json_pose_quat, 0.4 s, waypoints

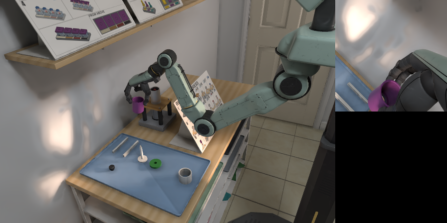R 704 153 278, 13 5 -99, 93 35 14, 51, tips 19 20 149, 31 89 150, 9 90 150, -13 51 67. Base. Camera -70 902 877, 53 -66 -53, -80 -59 -6
{"arm": {"position": [0.704, 0.153, 0.278], "rotation": [0.038, 0.568, 0.820, 0.058], "gripper": 0.051, "thumb": [0.019, 0.020, 0.149], "index": [0.031, 0.089, 0.150], "middle": [0.009, 0.090, 0.150], "ring": [-0.013, 0.051, 0.067]}, "base": [0.000, 0.000, 0.000]}

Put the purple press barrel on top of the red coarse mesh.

{"arm": {"position": [0.741, 0.068, 0.298], "rotation": [0.044, 0.559, 0.825, 0.069], "gripper": 0.037, "thumb": [0.021, 0.033, 0.147], "index": [0.031, 0.083, 0.150], "middle": [0.008, 0.084, 0.149], "ring": [-0.013, 0.051, 0.068]}, "base": [0.000, 0.000, -0.001]}
